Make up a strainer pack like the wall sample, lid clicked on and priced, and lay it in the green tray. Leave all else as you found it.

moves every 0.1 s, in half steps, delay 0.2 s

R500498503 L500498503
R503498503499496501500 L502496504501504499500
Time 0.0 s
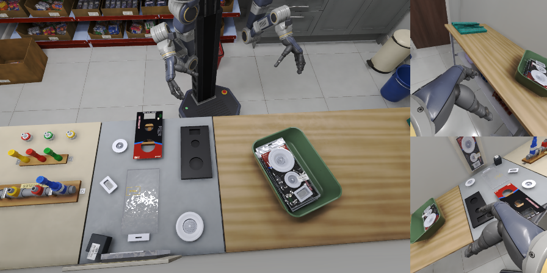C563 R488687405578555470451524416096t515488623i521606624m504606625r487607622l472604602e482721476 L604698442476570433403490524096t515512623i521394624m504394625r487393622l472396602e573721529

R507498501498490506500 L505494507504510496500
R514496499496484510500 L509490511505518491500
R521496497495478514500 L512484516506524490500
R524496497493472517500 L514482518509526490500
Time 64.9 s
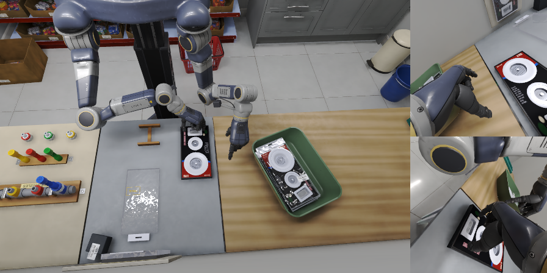C563 R493725374500596472600502505049t514503624i515591625m506544574r490540566l479539559e393689365 L529714346482598497495502600062t515505624i516400625m506456574r491460566l479461559e510718419

R450492448511528491500t500503500i500496500l500500501e440514511 L422510444499500507500t500489500i500512500
R440498436512534489500t500504500i500495500m500500501r500500501 L420510442499500507500t500496500i500504500r500500499
R432500429515538486500i500495500 L420510442501500508500t500496500i500504500m500500497r500500497l500500498
R429500426515540486500i500498500r500500499l500500499 L419512444501500508500t500497500i500503500m500500501r499500500l501500500
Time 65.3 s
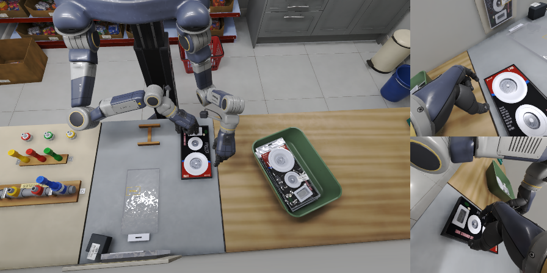C563 R485720365502597478599496488040t515509624i515584625m506544574r490540566l479539560e383690366 L514716335477597497495501600040t515491625i516416625m506456574r491460566l479461559e508718417

R428500425515540486500t500502500i500497500m500500498r500500498l500500498 L420512442499500507500m500500501l500500501
R429500423515540486500t501500500i500499500m500500499r500500499l500500499e446518540 L420510442498500509500i500503500m500500501r500500501l500500501
R429500423515540486500t501502500i501497500m500500499r500500499l501500499e454514537 L420510442498500509500t500497500i500505500m500500497r500499498l500500498e504488466
R429498423515540486500t500501500i500501500m500500501r500500501l501500501e464514535 L422510444498500509500t500499500i500502500m500500499r500499500l501500500
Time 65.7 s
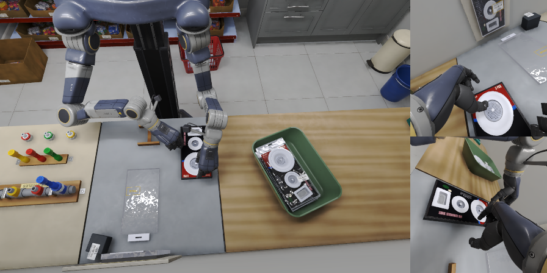C563 R470720349507599488590488459034t515513624i515579625m506544574r490540566l478539559e368697375 L496719322471596498495500600033t515487625i516420625m506457574r490460566l479461559e508717411

R430500425515540486500e472512531 L424510444501500508500i499499500m500500501r500500501
R430500425515542486500l500500501e477508525 L424510444501500508500t500501500
R429500426515542486500 L426510445498500509500
R429500426515540486500 L436508454498500506500i500499500
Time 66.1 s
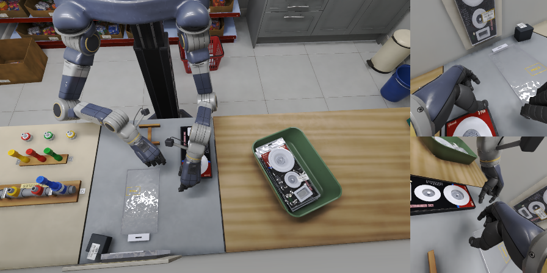C563 R454720333516599496572486432032t515514624i515579625m506544574r490540566l479539559e360700383 L478721309465594498495500600030t515485625i515423625m506457573r490460565l479461559e508714402

R429500426515540486500 L450506463499500504500
R429500426515540486500 L466504475499498504500
R431500428515540486500e493492493 L479502484499498504500
R434500430513538488500e492488488 L491500495
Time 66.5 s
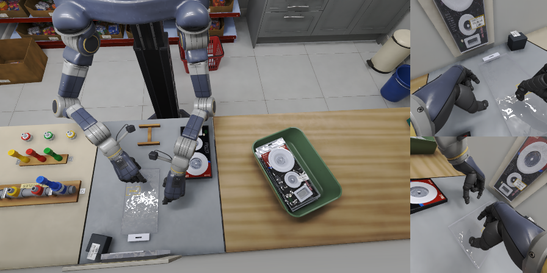C563 R439721316526597501546489412033t515514624i515579625m506544574r490540566l479539560e357701386 L464724298461592499496500600032t515486625i515421625m506456574r490460566l479461559e505710393

R438500434513536488500e496488486
R449504446509530490500e501490487
R459510458507524493500
R474514475504516496500
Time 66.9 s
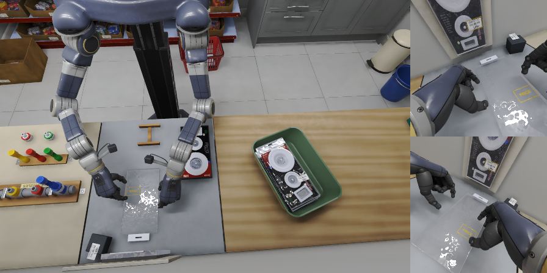C563 R426721302535594503521495402033t515514624i515579625m506544574r490540566l479539560e356699385 L461724296459591498495500600032t515486625i515421625m506456574r490460566l479461559e504709392

R488516489503508497500
R497510497
R501502501
hold
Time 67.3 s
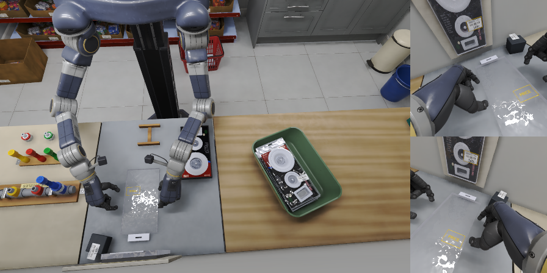C563 R418724294541591502505500400033t515514624i515579625m506544574r490540566l479539560e356699384 L461724296459591498495500600032t515486625i515421625m506456574r490460566l479461559e504709392

hold
hold
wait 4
R503498503 L501498501
hold
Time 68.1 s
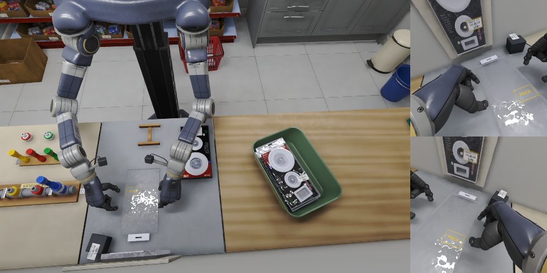C563 R418724294541591502505500400033t515514624i515579625m506544574r490540566l479539560e356699384 L461724296459591498495500600032t515486625i515421625m506456574r490460566l479461559e504709392

hold
hold
R500512503 L504514504
R502526504500500503500 L506528505
R502534504 L504534504
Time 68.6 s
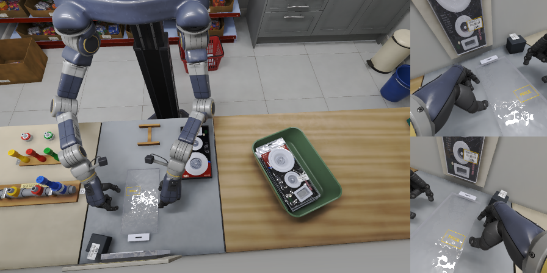C563 R418724294541591502505500400033t515514624i515579625m506544574r490540566l479539560e356699384 L461724296459591498495500600032t515486625i515421625m506456574r490460566l479461559e504709392

R503530503 L501532501
R509526502 L496528502
R513520503 L487520502
R513510503 L486510501
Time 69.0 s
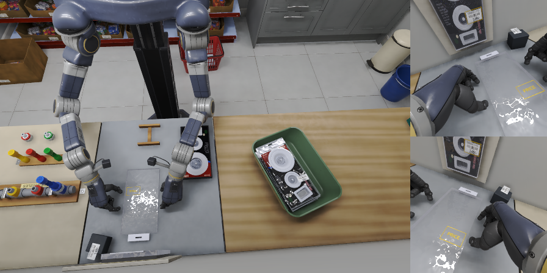C563 R419731294540592502505500400033t515514624i515579625m506544574r490540566l479539560e358701386 L462731296459591498495500600032t515486625i515421625m506456574r490460566l479461559e504711395

R511502502 L489502501
R509498502
hold
Rt502501500i501500500 L495500503
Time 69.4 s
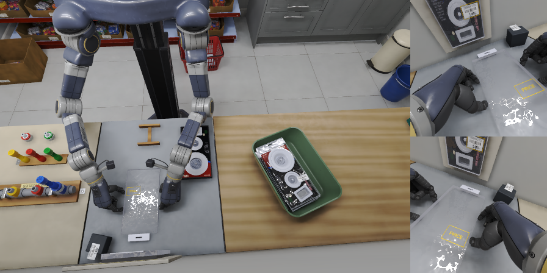C563 R421734294540592502505500400033t514514624i514579625m506544574r490540566l479539560e359702386 L460734296459591498495500600032t514486625i514421625m506456574r490460566l479461559e503711395

Rt503501500
R506496502 L495496503t502500500i501500500
R507480504t504501500i502500500 L496480504t503500500
R510460509 L499462507i502500500
R521454519e495490490 L510456519
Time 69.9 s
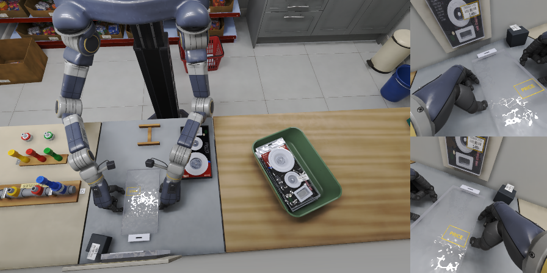C563 R421734294540592502505500400032t513514624i514579625m506544574r490540566l479539560e359702386 L460734296460591498494500600032t514486624i514421625m506456574r490460566l479461559e503711395

R533462532t504500500e498494496 L522460533
R547476544e507506504 L534476543t504500500
R557490553t504500501e513516509 L543490551
R568498565t505500501i501499501e521520513 L553498563
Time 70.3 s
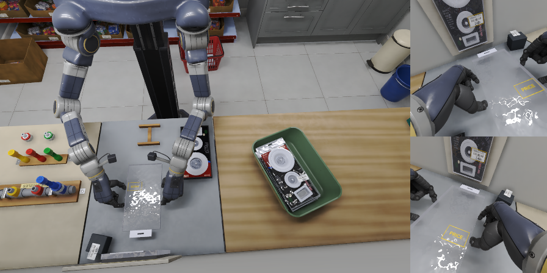C563 R425725298540592502505500400032t514514624i515580625m506544574r490540566l479539560e358700385 L464725300460592497494500600032t514486624i515420625m506456574r490460566l479461559e504711396

R575498572e525520514 L561500570
R580498576e529520512 L565500574
R578500578e530520508 L565498577t504500500i501501500
R578500578e532518507 L564498576
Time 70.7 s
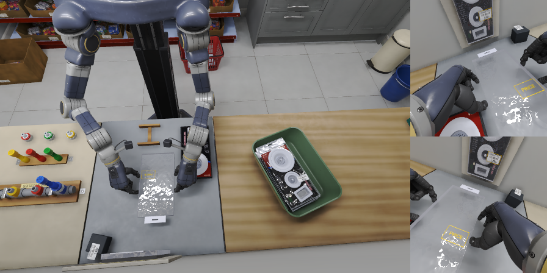C563 R438725311540592502505500400032t514514625i515579626m506544574r490540566l479539560e362704388 L478725313460591497494501600032t514486624i515420625m506456574r490460566l479461559e505716407

R578500578t506501500i501500500e534514504 L565500574t505500500
R578498578e537510501 L564500576
R578498578t506501499e538508496 L564500576
R577498576i501500499e539506492 L562500574
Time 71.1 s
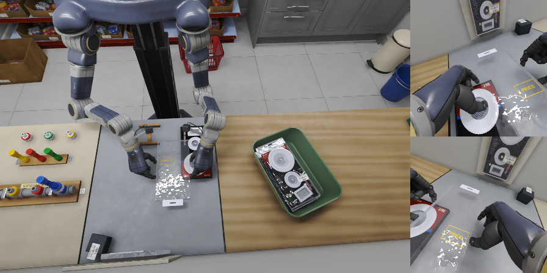C563 R454725327540592502505500400032t514514625i515579626m506544574r490540566l479539560e369708390 L493725329460591497494501600033t514486624i515420625m506456574r490460566l479461559e503720420

R572500572e542504489 L558500570i502501501
R562500563e539502489 L550498561
R553498552t507501500e533498490 L540498549t506500501i502502501
R538498539e525498490 L525500535
